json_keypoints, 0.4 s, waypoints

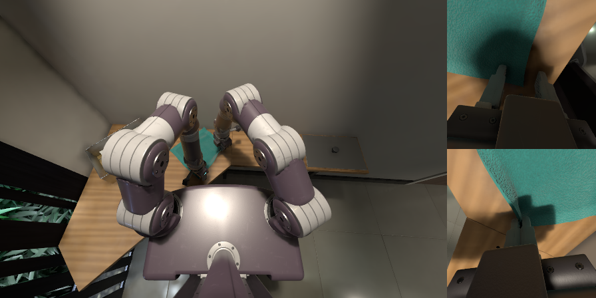R 431 7 839, 0 0 -100, 78 63 0, 4. L 281 124 819, 1 0 -100, -63 -78 0, 48. Base. Head 0 63. Camera 6 1 1658, 45 0 -89, 0 -100 0
{"right": {"points": [431.0, 6.4, 959.0, 422.0, -1.0, 838.9, 441.0, 14.2, 839.0]}, "left": {"points": [280.2, 123.5, 939.2, 259.8, 97.2, 819.1, 302.2, 149.8, 819.4]}, "base": [0.0, 0.0, 0.000], "head": [0.003, 1.098]}

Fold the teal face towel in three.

{"right": {"points": [431.4, 5.9, 958.9, 423.5, -0.8, 838.9, 440.4, 12.9, 838.9]}, "left": {"points": [281.9, 123.7, 933.2, 261.5, 97.4, 813.1, 304.5, 149.6, 813.4]}, "base": [0.0, -0.1, 0.000], "head": [0.018, 1.095]}
